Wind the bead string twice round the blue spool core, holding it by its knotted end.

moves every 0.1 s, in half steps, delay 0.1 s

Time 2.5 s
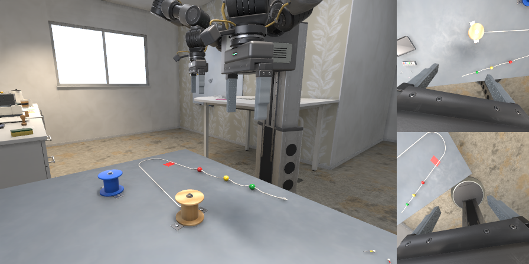C512 R498507482500600500470500595110e458410519 L525515357500600500469500595110e576412350

hold
B500500495
B500500483
B500500467
R498500504 L495498504 B500500451
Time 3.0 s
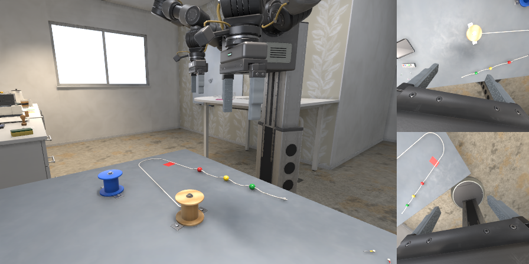C512 R497507485500600500474500597110e459410524 L519515359500600500474500596110e570412350

L494498505 B500500438
R497500505 B500500431
B500500427
B500500428
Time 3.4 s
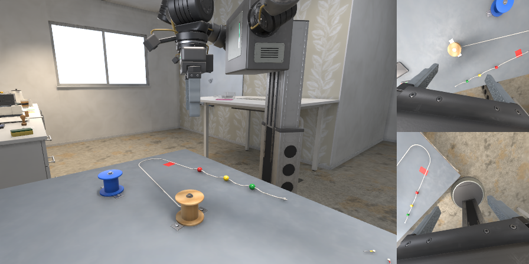C512 R494507500500600500493500600110e464410545 L491515373500600500492500600110e539412354

B500500434
B500500444
B500500457
B500500473
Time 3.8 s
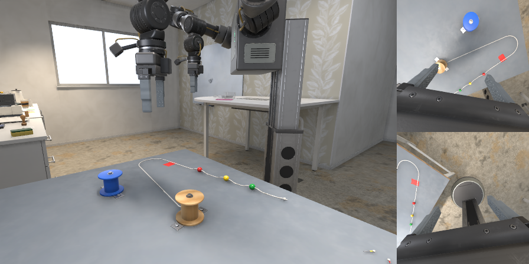C512 R494507513500600500509500600110e472410563 L469515389500600500509500600110e514412362

L503500497
R502500496
L503500495
hold
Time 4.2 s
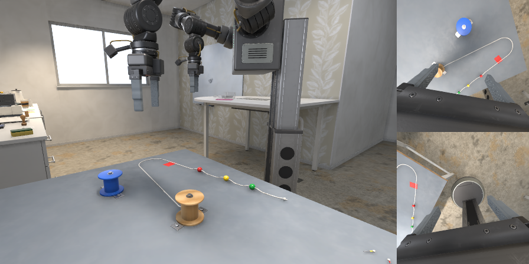C512 R494507514500600500511500599110e473410565 L468515390500600500511500599110e511412362

hold
hold
L524510498500504500460
L553522492500508500460
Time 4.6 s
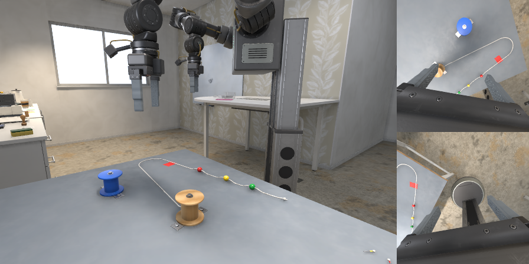C512 R494508515500600500511500599110e472410565 L469515390500600500511500599110e513413362

L578532488500512500460
L588536487500514500460e572552464
L592540489500516500460e569530474
L593540491500516500467e552488491
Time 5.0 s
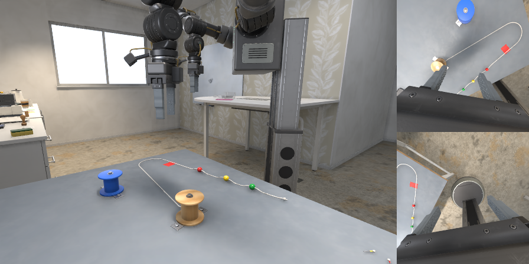C512 R494507514500600500511500599110e472410564 L484522387500600500520500598058e526422355

L596542491500516500500e540458501
L605542486499516498500e525446508
L612546486499518498500
L615546483500518500500
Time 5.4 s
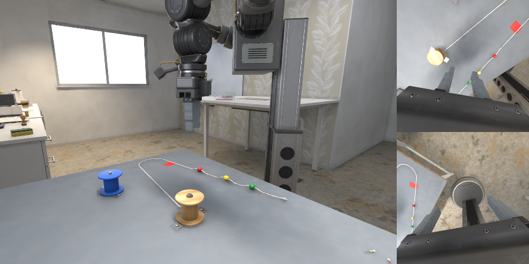C512 R494507515500600500511500599110e472410565 L503530385500600500531500595040e532414356

L614548484500518500500
L615548483500518500500
L615548486500518500500
L615548486500518500500
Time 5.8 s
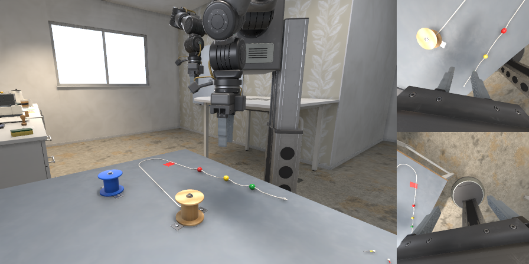C512 R494508514500600500511500599110e472410565 L525539382500600500542500591040e537413355

L612548486500518500500
L609552485500518500500
L604560485500518500500
L594576488500520500500
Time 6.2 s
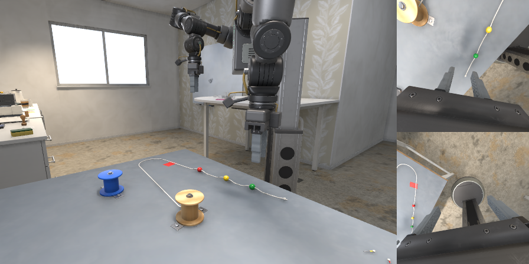C512 R494507514500600500511500599110e472410565 L545549379500600500553500585040e539422353

L575584490500518500500
L555578494500516500500
L533558496500510500500
L516530500
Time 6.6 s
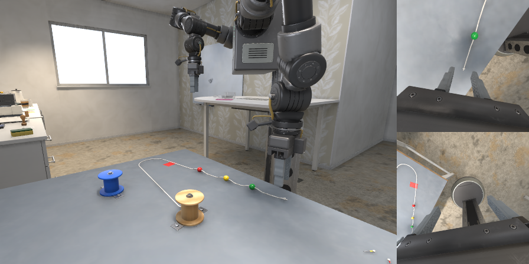C512 R494507514500600500511500599110e472410565 L557564377500600500561500579040e540438351

L504510502499502498500
hold
hold
L503518500500500500486
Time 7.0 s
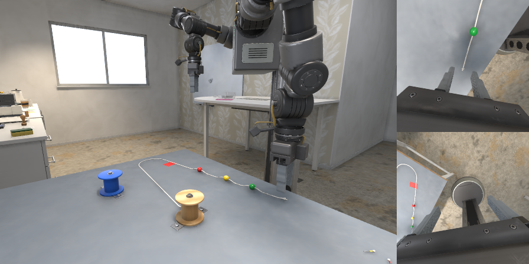C512 R494508515500600500511500599110e472410564 L557565378500600500562500578040e540440351

L504536499
L506542501
L502534499
L501524502
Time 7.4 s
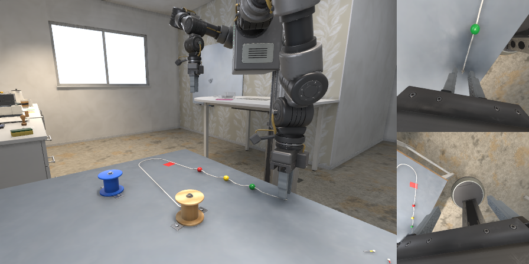C512 R494508514500600500511500599110e472410564 L558572377500600500562500578026e540446351

L501516502
hold
hold
L500500500
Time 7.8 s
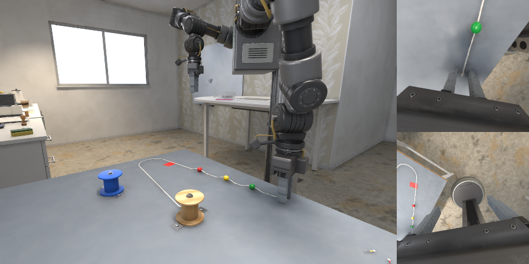C512 R494508514500600500511500599110e472410564 L558574378500600500562500578026e540449351

L500500500500500500474
hold
hold
hold
hold
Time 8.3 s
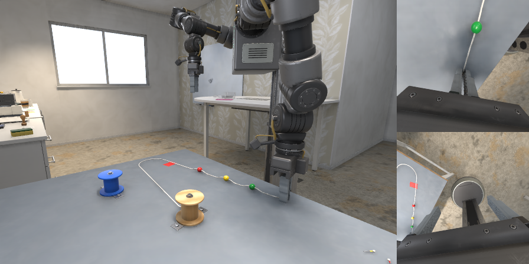C512 R494508514500600500511500599110e472410564 L558574377500600500562500578006e540449351

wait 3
L488484507
L473466514500498500500
L458446521502492499500
L450434528504486499500
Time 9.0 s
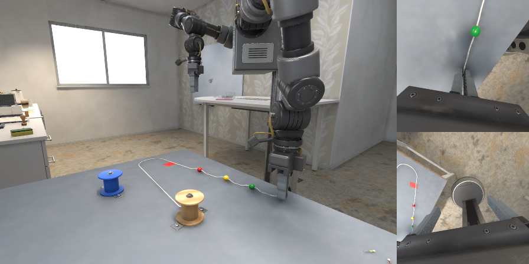C512 R494507514500600500511500599110e472410564 L556571378500600500562500579006e540446351

L446428529507482496500
L444428530509482495500
L444428530512482493500
L444428530514482491500
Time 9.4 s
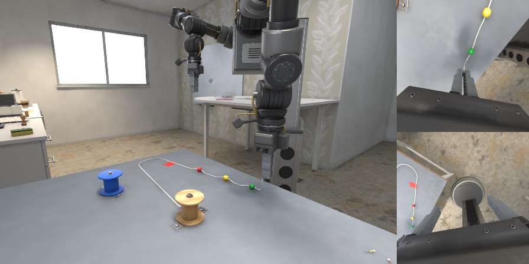C512 R494508514500600500511500599110e472410564 L545557385502600504552495585006e539428352

L444428530514482489500
L444428530514482489500
L447428530513480487500
L444428530513480487500
